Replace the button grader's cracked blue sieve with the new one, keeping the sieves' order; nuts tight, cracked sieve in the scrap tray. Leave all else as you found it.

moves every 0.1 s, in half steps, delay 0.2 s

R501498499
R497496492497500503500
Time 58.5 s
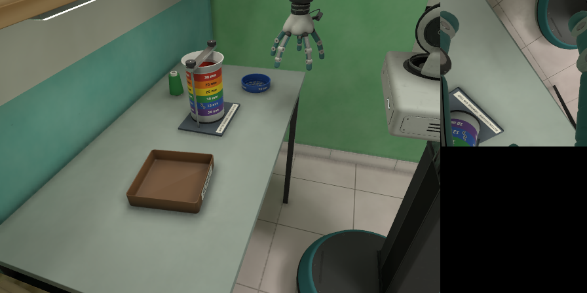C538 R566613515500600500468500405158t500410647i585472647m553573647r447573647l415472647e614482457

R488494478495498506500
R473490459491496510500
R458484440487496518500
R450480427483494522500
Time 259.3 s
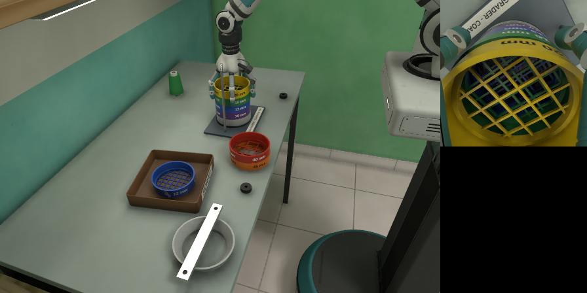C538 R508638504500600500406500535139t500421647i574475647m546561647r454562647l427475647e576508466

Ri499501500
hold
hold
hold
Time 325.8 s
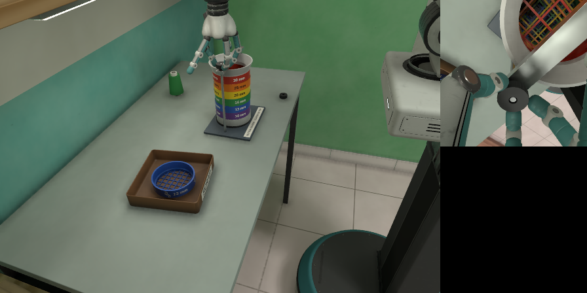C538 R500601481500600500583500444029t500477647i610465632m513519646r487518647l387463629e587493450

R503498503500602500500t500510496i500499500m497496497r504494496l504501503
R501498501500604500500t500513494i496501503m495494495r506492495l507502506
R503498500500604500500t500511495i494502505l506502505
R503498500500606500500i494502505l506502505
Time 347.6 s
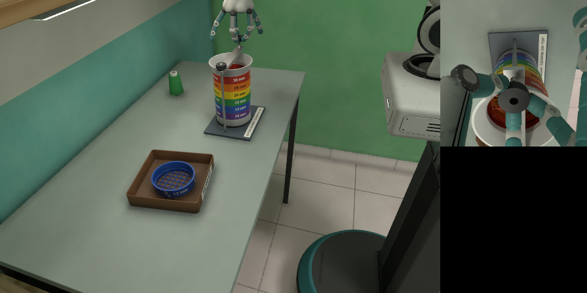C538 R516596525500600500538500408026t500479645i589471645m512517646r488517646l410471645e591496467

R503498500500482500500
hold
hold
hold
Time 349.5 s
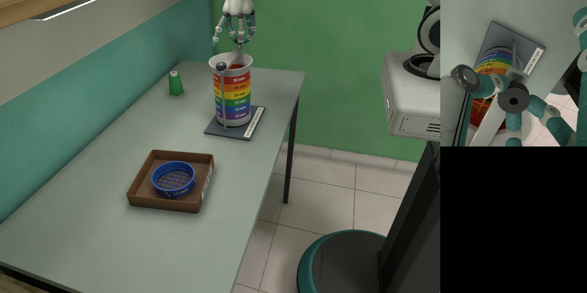C538 R516598525500600500566500425026t500479645i589471645m512517646r488517645l410471645e591496467

R503504500
R503508500
R503510500
R503508500
R503506500
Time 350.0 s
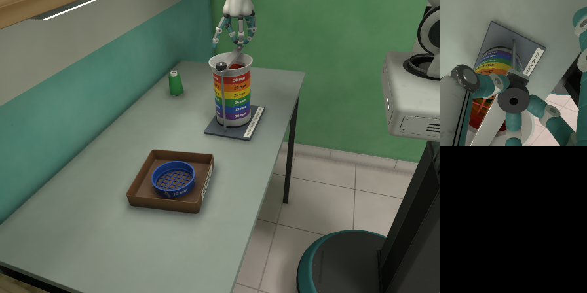C538 R516599525500600500566500425026t500479645i589471645m512517646r488517645l410471645e591497468

hold
hold
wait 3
R501500501500502500500
R501500501500506500500
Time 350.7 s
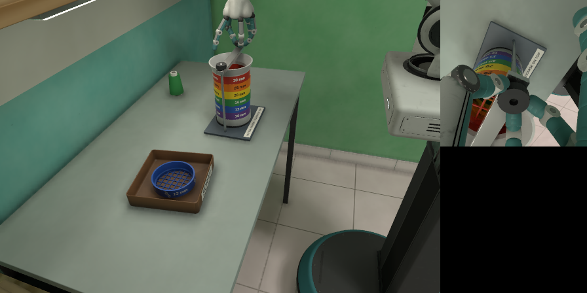C538 R516601525500600500566500425026t500479645i589471645m512517646r487518645l410471645e590497468

R501500501500516500500
R501500501500550500500
R503500500500586500500
R503500500500602500500
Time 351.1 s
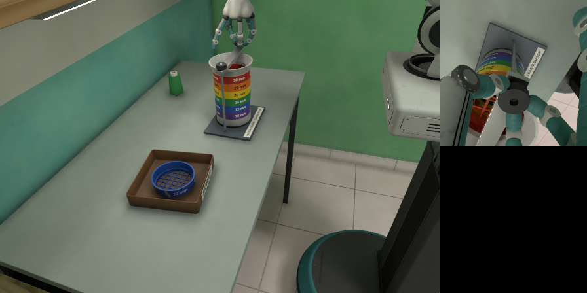C538 R516601525500600500557500418026t500479645i589471645m512517646r488518645l410471645e590497468

R503500500500606500500
R503500500500606500500
R503500500500606500500
R503500500500606500500
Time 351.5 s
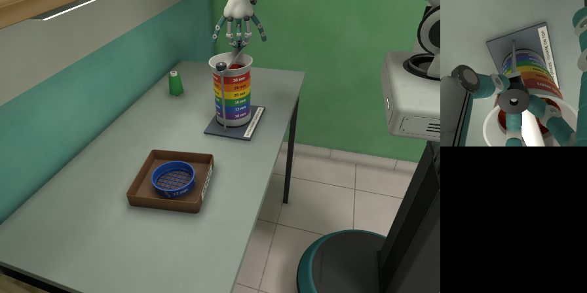C538 R516601525500600500485500401026t500479645i589471645m512517646r488518645l410471645e590497468

R503500500500606500500
R503500500500604500500
R501500499500604500500
R501500499500606500500
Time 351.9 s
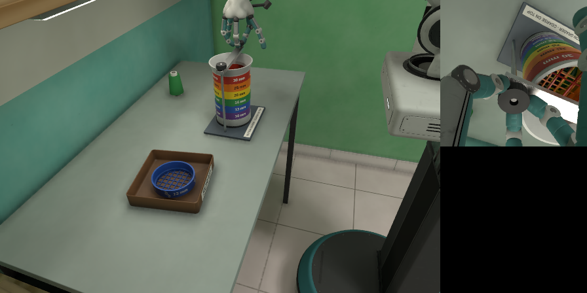C538 R516601525500600500414500450026t500479645i589471645m512517646r488518645l410471645e590497468

R501500501500606500500
R501500501500606500500
R503500500501606501500
R501500499501606501500
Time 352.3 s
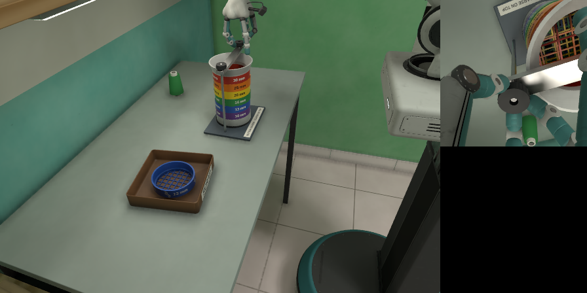C538 R516601525500600500401500517026t500479645i589471645m512517646r488518645l410471645e590497468

R501500499500604500500
R501500501499604501500
R501500501499606501500
R501500499500606500500
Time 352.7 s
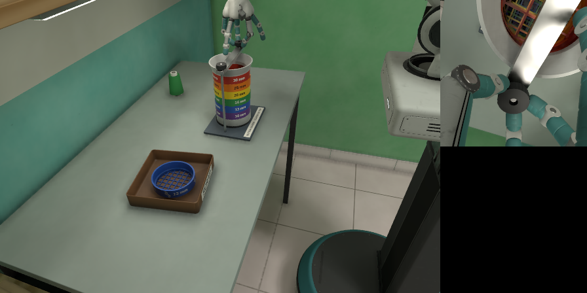C538 R516601525500600500452500588026t500479645i589471645m512517645r488517645l410471645e590497468

R501500499500606500500
R501500499501606501500
R503500500501606501500
R501500501500604500500
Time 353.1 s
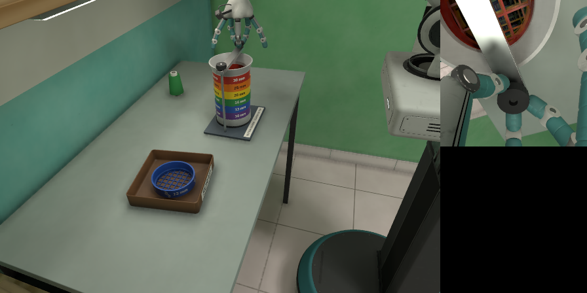C538 R516601525500600500520500598026t500479645i589471645m512517645r487518645l410471645e590497468

R500500500500604500500
R501500499500606500500
R503500500501606501500
R501500501501606501500
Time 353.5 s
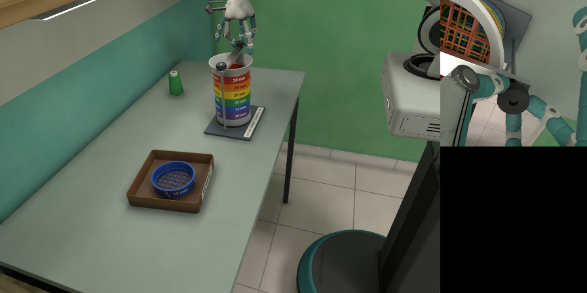C538 R516601525500600500589500546026t500479645i589471645m512517645r487518645l410471645e590497468

R501500501500606500500
R501500501499604501500
R501500501500576500500
R503500500500536500500
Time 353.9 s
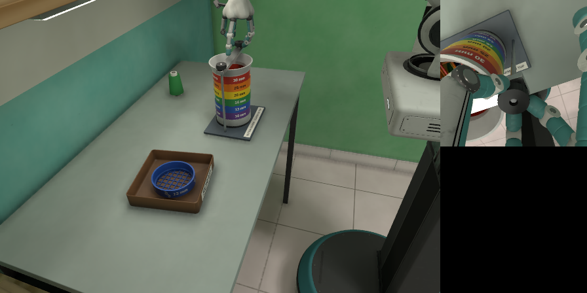C538 R516601525500600500598500478026t500479645i589471645m512517645r487518645l410471645e590497468

hold
hold
Rt500505497m496495497r504496498
R501500501500496500500t500502499m499499499r501499499
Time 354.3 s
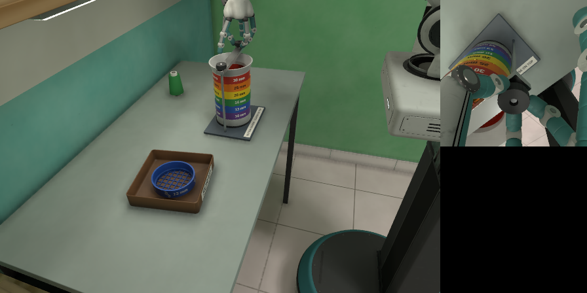C538 R516601525500600500589500453026t500479645i589471645m512517645r487518645l410471645e590497468

R503498500500490500500t500499500m500501500r499500500
R503494500501480501500r500501500
R503494500501446501500t500499500m501500500r500501500
R503496500500412500500t500499500m501500500r500501500
R503498500500398500500t500497500m503502500r499503500
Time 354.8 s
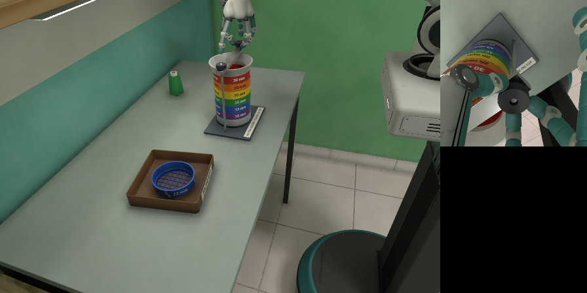C538 R516601525500600500594500465030t500478646i589471645m512519646r486519646l410471645e590497468

R503498500500396500500t500496500m503503500
R503498500500396500500t500497500r499502500
R503498500500394500500t500498500i511496494m502503500r498501500l489497494
R503498500500394500500t500498500i516495490r498501500l485495491
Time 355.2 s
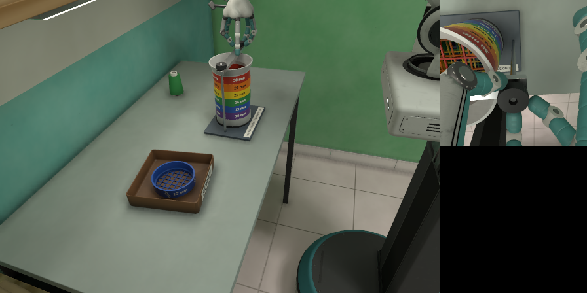C538 R516600525500600500595500530035t500475646i589471645m514520646r485521646l410471645e590497468

R503498500500396500500t500498501i516495489m501501501r498501501l485495491
R503498500500396500500i512496491m501501501l488496491
R503498500500394500500i509497493l491497493
R501498499500394500500i506498495
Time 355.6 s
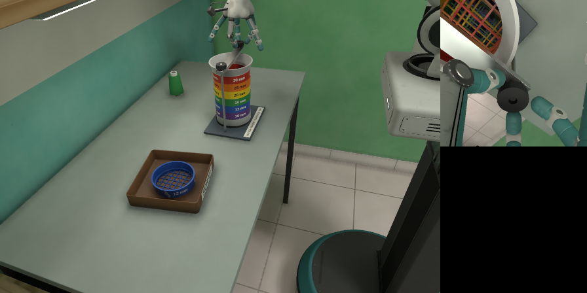C538 R516600525500600500545500589040t500472646i603466637m516523646r484523646l397466637e590497468

R501498499500396500500l497499497
R503498500500396500500i501500499l498500498
R503498500500394500500i502499498l497499497
R503498500500394500500
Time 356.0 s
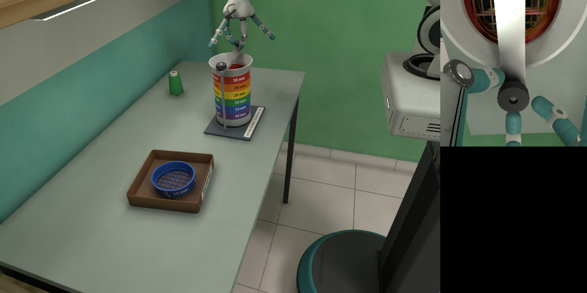C538 R516600525500600500459500591042t500471647i611464631m517524647r483523647l390464632e591497468

R503498500501396499500
R503500500501396499500i501500499
R501500499500394500500
R501498499500394500500
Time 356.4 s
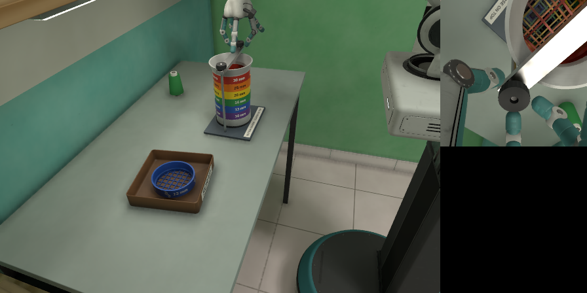C538 R516600525500600500406500534042t500471647i613463629m517523647r483523647l389464631e590497468

R503498500500396500500
R503498500500396500500
R503498500500396500500
R503498500500394500500
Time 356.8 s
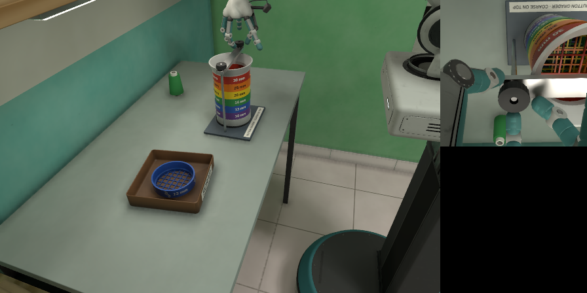C538 R516600525500600500410500457042t500471647i611464631m517524647r483523647l389464630e590497468

R503498500500394500500
R501498499500396500500
R501498499500396500500
R503498500500394500500
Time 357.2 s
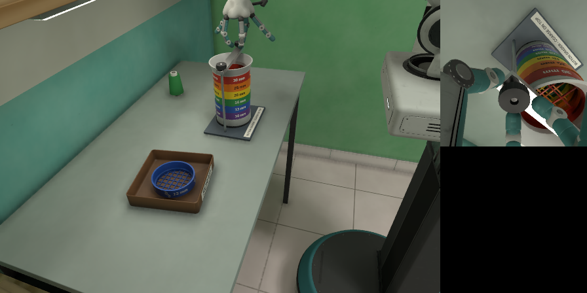C538 R516600525500600500468500405042t500471647i611464631m517524647r483523647l389464630e590497468

R503498500500394500500
R504498498500396500500
R504498498501424501500
R503498500501466501500
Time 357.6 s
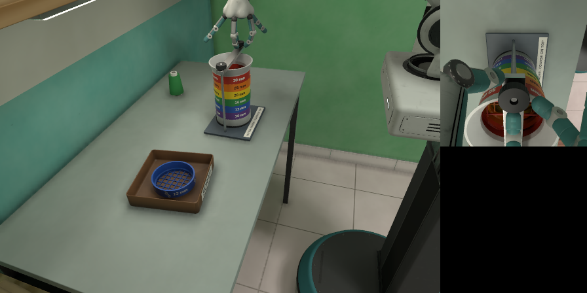C538 R516600525500600500537500407042t500471647i611464631m517524647r483523647l389464630e590497468

R503498500500492500500
hold
Rm500499500r501500500l499500499
R501498499t500504500m498497500r503497500
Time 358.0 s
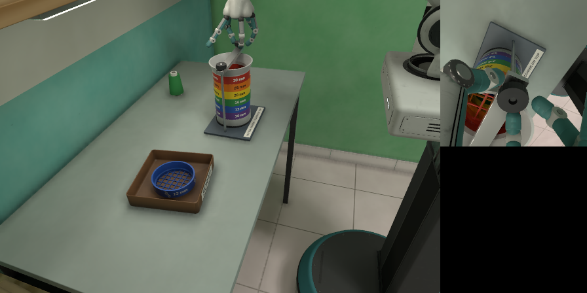C538 R517600525500600500566500425042t500471647i611464631m517523647r483523647l389464630e590497468

Rt500505500m497496500r503496500
R501498499500502500500t500505500m497496500r503495500
Rt500505500m497495500r503495500
R503498500500504500500t500501499m499499499r501499499
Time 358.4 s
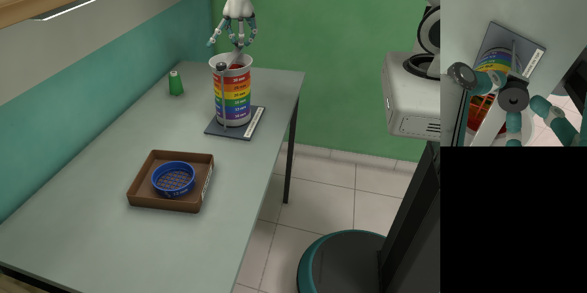C538 R516600525500600500566500425034t500475647i611464631m515521647r485521647l390464632e590497468

R503498500500508500500t500504498i500500499m498497498r502497498l499499499
R503498500500534500500t500508496i498501502m496494496r504494496l501500501
R503498500500574500500t500511495i495502504m494492496r506492496l505502504
R503498500501598501500i494502505m495493496l507503506
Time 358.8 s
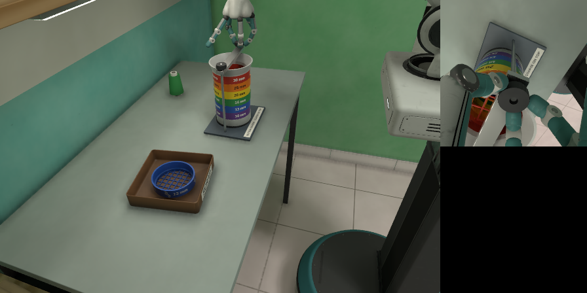C538 R516600525500600500561500421029t500478646i610464632m513518646r487518646l390464632e590497468

R503496500501604501500i494502505l506502505
R501496499500606500500i494502505r504492496l506502505
R503498500500606500500
R503498500500606500500
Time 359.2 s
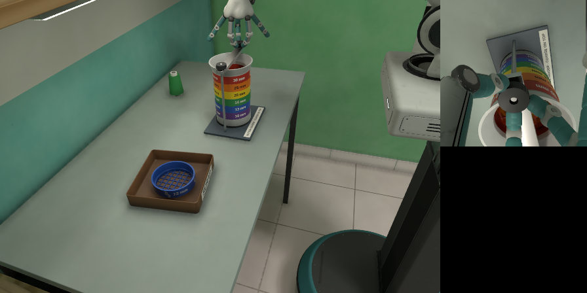C538 R516600525500600500493500400027t500479646i604466637m513517646r488518646l396466637e590497468

R503496500499604501500
R503498500500604500500
R501498499500606500500
R501496499500606500500
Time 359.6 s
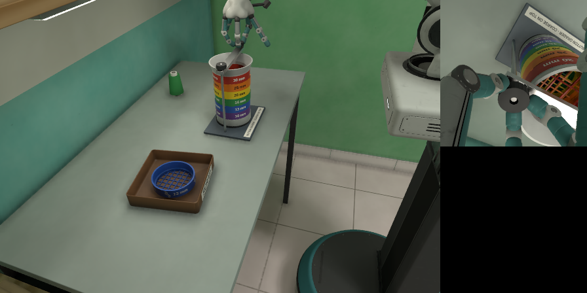C538 R516601525500600500424500435027t500479646i600468640m513518646r488517646l400468640e590497468

R503496500500606500500
R501498499500606500500
R501498499501606501500
R503496500501604501500
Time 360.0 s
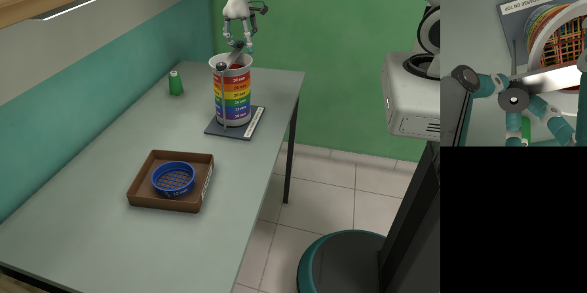C538 R516601525500600500402500520027t500478646i600468640m513517646r488517646l400468640e590497468

R503496500500604500500
R501498499499606501500
R501498499499606501500
R503496500500606500500
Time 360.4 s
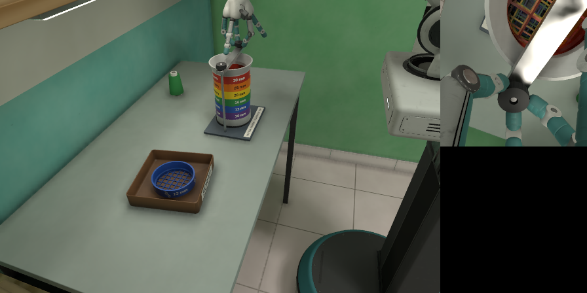C538 R516601525500600500445500584027t500478646i600468640m512517646r487517646l400468640e590497468

R503498500500606500500
R501498499501604501500
R503496500501604501500
R503498500500606500500
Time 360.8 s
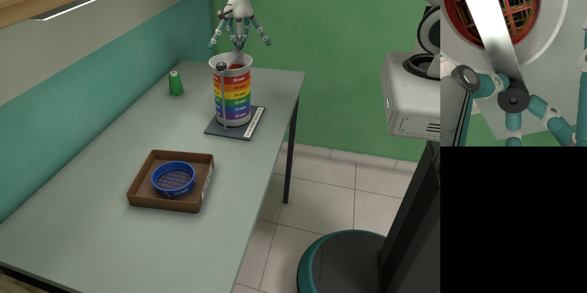C538 R516601525500600500522500598027t500479646i600468640m512517646r487517646l400468640e590497468

R503498500500606500500
R503496500500606500500
R501498499500606500500
R503498500501604501500
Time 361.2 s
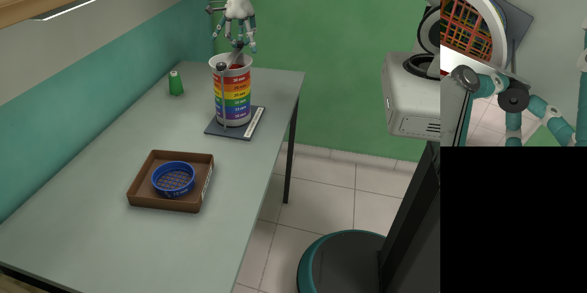C538 R516601525500600500579500561027t500478646i600468640m512517646r487517646l400468640e590497468

R503496500501604501500
R501498499500606500500
R503498500500592500500
R503496500500552500500
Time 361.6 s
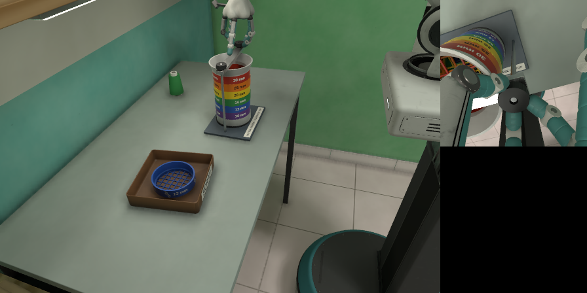C538 R516601525500600500597500476027t500479646i600468640m513518646r488517646l400468640e590497468

hold
R503498500500502500500
Rm496494497r504492496
Rt500506497m498496498r502495497
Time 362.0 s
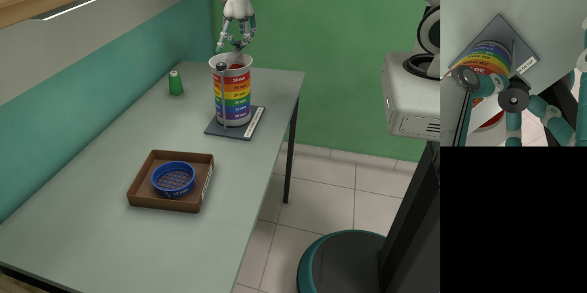C538 R516601525500600500589500454027t500479646i600468640m513517646r487517646l400468640e590497468

Rt500502499m499499499r501499499
R503496500500496500500t500499500m500501500r500501500
R503498500500492500500
R503498500500476500500t500499500m501500500r500501500
R503498500500440500500m501501500r499501500
R503498500500410500500t500496500m503503500r498503500
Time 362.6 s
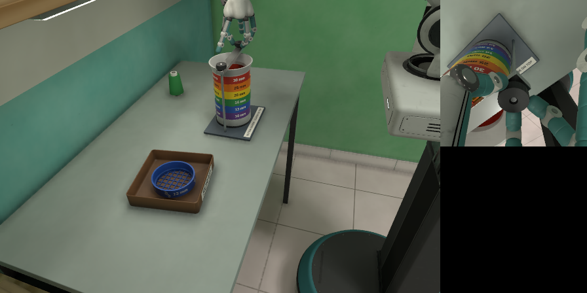C538 R516601525500600500591500459030t500477646i600468640m513519646r487519646l400468640e590497468

R501498499500398500500t500495500i505498496m503504500r497504500l495498496
R501498499500394500500i509497493r497504500l491497493
R503498500500394500500i509497492l491497492
R504498498500396500500t500499500
